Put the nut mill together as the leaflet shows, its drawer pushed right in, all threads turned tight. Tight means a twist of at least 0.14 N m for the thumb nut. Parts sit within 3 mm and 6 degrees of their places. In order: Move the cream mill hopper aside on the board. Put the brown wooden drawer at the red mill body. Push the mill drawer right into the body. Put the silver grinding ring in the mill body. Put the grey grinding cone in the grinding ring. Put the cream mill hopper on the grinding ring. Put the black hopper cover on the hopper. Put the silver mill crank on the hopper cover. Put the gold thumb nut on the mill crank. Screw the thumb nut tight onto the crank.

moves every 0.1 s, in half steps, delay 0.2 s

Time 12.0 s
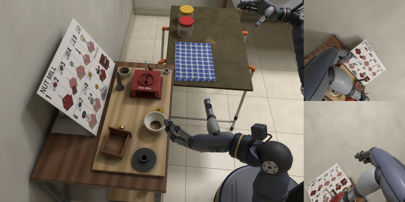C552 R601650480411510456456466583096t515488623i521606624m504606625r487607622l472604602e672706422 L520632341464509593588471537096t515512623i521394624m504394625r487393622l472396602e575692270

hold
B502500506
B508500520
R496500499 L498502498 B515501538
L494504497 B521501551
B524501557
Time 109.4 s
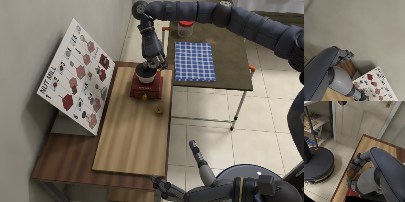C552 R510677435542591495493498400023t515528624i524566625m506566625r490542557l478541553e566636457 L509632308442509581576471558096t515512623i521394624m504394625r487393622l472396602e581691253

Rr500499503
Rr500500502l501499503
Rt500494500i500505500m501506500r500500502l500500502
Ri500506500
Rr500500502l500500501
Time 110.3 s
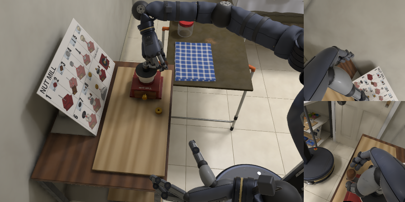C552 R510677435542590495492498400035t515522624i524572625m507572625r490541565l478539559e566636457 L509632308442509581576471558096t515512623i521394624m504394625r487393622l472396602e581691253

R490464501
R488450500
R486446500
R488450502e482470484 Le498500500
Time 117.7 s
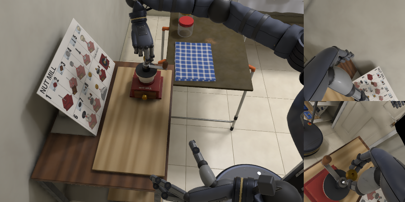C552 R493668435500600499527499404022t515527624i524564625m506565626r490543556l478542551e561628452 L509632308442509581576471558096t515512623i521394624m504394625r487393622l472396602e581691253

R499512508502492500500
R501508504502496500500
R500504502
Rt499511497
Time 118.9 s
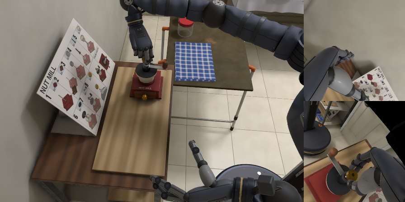C552 R492671437500600500537500407022t513527624i524564625m506565626r490543556l478542551e555628445 L509632308442509581576471558096t515512623i521394624m504394625r487393622l472396602e580692253

R500508500
R500508500
R500508500
R500506500
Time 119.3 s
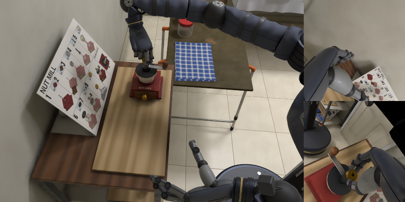C552 R492673437500600500537500407022t514527624i524564625m506565626r490543556l478542551e555629445 L509632308442509581576471558096t515512623i521394624m504394625r487393622l472396602e580692253

hold
hold
R500500498500526500500
R500500500500556500500t500512497i499494498
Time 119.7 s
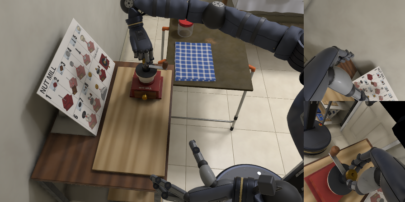C552 R492674437500600500537500407022t514527624i524564625m506565626r490543556l478542551e555630446 L509632308442509581576471558096t515512623i521394624m504394625r487393622l472396602e580691253

R500500500500580500500
R500502500500598502500e596504584
R500500500500606502500t501513497
R500500500498604502500
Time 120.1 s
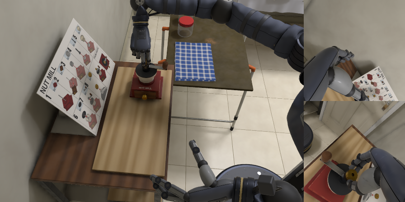C552 R492674437500600501492501400022t514527624i524564625m506564625r490543556l478542551e565632456 L509632308442509581576471558096t515512623i521394624m504394625r487393622l472396602e580692253

R500500500498598502500
R500500500498590502500
R500500500498584500500
R500500498500582500500e523488507
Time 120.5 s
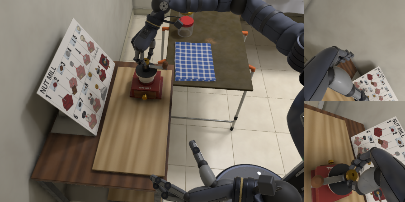C552 R492674437500600501425501434022t513527624i524564625m506564626r490543556l478542551e584631469 L509632308442509581576471558096t515512623i521394624m504394625r487393622l472396602e580692253

R500500498500582500500
R500500498500584500500
R500500500500588500500t504512497
R500502498500594500500e461492481
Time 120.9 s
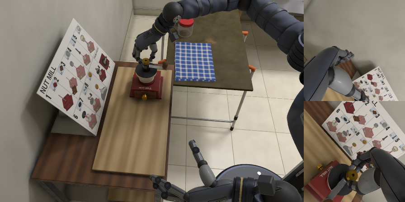C552 R492674437500600500401500490022t512528624i524564625m506565626r490543556l478542551e590629472 L509632308442509581576471558096t515512623i521394624m504394625r487393622l472396602e581691253

R500502498500600500500
R498500498500604498500
R498500498500608498500
R500500498502608498500e416494440
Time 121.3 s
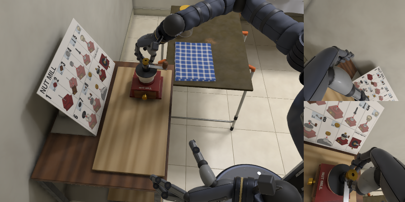C552 R492674437499600500419500558022t513528624i524564625m506565626r490543556l478542551e582628469 L509632308442509581576471558096t515512623i521394624m504394625r487393622l472396602e580692253

R500500498502606498500 Le500500500
R500502498500606498500e425488431
R500502498499608496500e432464426 Le496502501
R500500498499598496500e442454429
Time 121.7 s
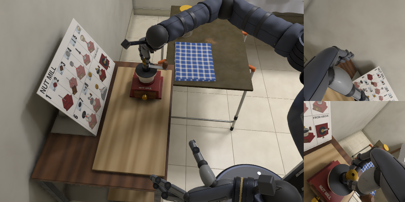C552 R492675437499600500485500599022t513528624i524564625m506565626r490543556l478542551e566628457 L509632308442509581576471558096t515512623i521394624m504394625r487393622l472396602e581691253

R500500498500580498500e456470441
R500500498500554498500e470480457
R500498498500524498500
hold
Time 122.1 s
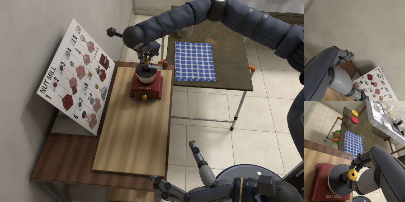C552 R492675437499600500549500587022t513528624i524564625m506565626r490543556l478542551e554620444 L509632308441509581576471558096t515512623i521394624m504394625r487393622l472396602e580691253

Rt504512497m501492497
hold
Rt502506499i499497500m500496499
R500500498t499500500i500499500m499500500e498492496
Rt499499500i500501500m499501500e500492498
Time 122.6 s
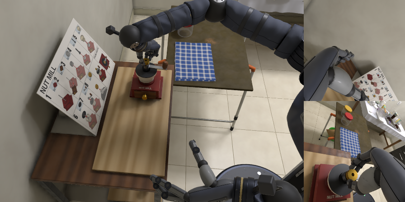C552 R492674437500600500554500584022t514528624i524564625m507565626r490543556l478542551e553619441 L509632308442509581576471558096t515512623i521394624m504394625r487393622l472396602e580692253

Rt500497500i500503500m500503500
R500502498500486500500t500496500i500504500m500504500
R500502498500462500500t501495500i500506500m500506500r500499502l500499501
R500500500500434500500m500505499r500497503l500500503e531484538
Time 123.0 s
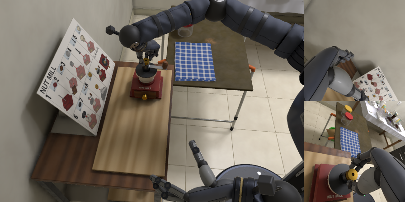C552 R491675437500600500553500585027t513525624i524567626m506568626r490543556l478542551e553618441 L509632308442509581576471558096t515512623i521394624m504394625r487393622l472396602e580691253

R502498502500410500500t501498500m501502499r500498506l500499504
R502498500500398500500t501499500r500499504l501497504
R502500500500396500500t501500500r500500503l501498505e565496564
R502500500498396500500r500500502
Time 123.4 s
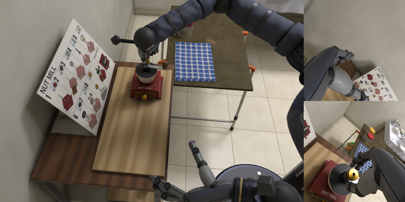C552 R491675437500600500500500600036t514521624i524572626m506573625r490540561l478541554e559616449 L509632308442509581576471558096t515512623i521394624m504394625r487393622l472396602e580691253

R502500500498396500500r500500502
R502500502500396500500r500500502l500500502e576520555
R500500502500394500500r500500502
R500500500498400500500r500500502
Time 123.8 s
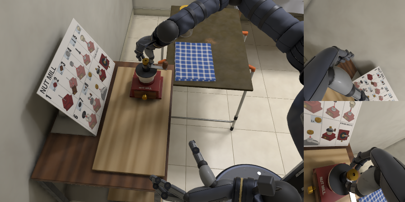C552 R492675436501600500428500570036t515521624i524572626m507573625r490540564l479539559e575617463 L509632308442509581576471558096t515512623i521394624m504394625r487393622l472396602e581691253

R500500500498412500500
R500500502498418500500e530510514
R500500502498422500500
R498500502498424500500
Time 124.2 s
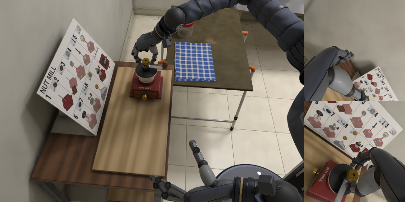C552 R492675436501600501400501504036t515521624i524572626m507573625r490540566l478539560e587622471 L509632308442509581576471558096t515512623i521394624m504394625r487393622l472396602e581691253

R498502502498424500500
R498500502498422500500
R498498502500420500500e462524485
R500500500500414500500
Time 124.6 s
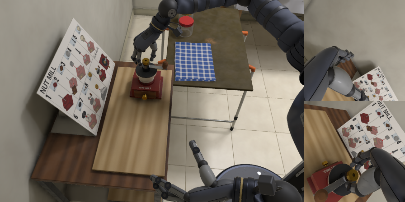C552 R492675437500600500414500448036t515521624i524572626m507573625r490540566l478539560e588623471 L509632308442509581576471558096t515512623i521394624m504394625r487393622l472396602e580692253

R502504500500404500500
R498500500500396500500
R498500500500394500500
R500500498500402500500t500508500i500494500m500492500
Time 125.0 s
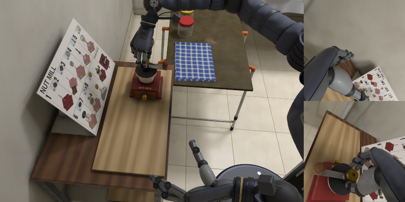C552 R492675437500600500467500406036t515521624i524572626m507573625r490540566l478539560e577627466 L509632308442509581576471558096t515512623i521394624m504394625r487393622l472396602e580691253

R500500500502420498500t500510500m500489500
R502498500502446498500t500505500i500494500m500495500
R502498500502476500500t500498500i500494500m500498500
Rt500506498i499497499m500499499l501500499
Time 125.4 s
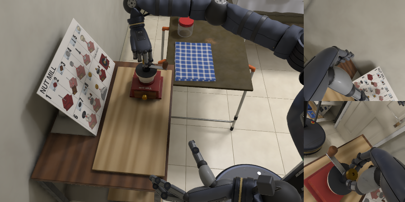C552 R492675437500600499532499405026t515526625i524567626m507565626r490540566l478539560e558629449 L509632308441509581576471558096t515512623i521394624m504394625r487393622l472396602e580691253

Rt500512497i499497498m500496498r500500498l501500497
R500498500502514500500t500513497i499497498m500495498r500500497
R500498500502540500500t500510498m500496499r500500497l501500497e536494544
R500498500502568500500t500509498r500500497l501500497
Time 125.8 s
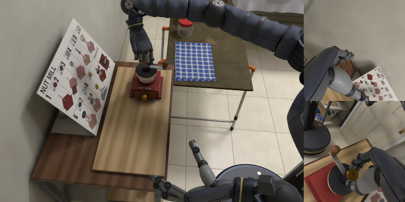C552 R492675437500600499536500407024t516526624i524565625m507565625r490540565l479539558e555629446 L509632308442509581576471558096t515512623i521394624m504394625r487393622l472396602e580691253

R500498500500590500500r500500497
R500500500498602502500t501510498m499495498r500500497l500500498e595498578
R500500500500606502500t501511497i499496499m499494497r500500497l500500498
R500498498500602502500t501513497i499495499l500500498
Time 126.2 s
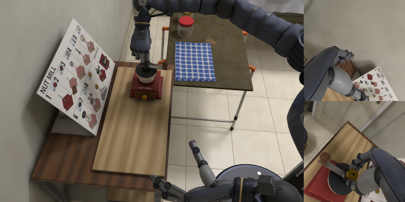C552 R492675437500600501481501402023t515527624i524565625m507565625r490540561l480539555e568628459 L509632308442509581576471558096t515512623i521394624m504394625r487393622l472396602e580692253

R500498498498592502500r500501498l500501498
R500498498498586502500m500494498
R500498498498582500500
R500498498500580500500r499501499l500501499e517488506
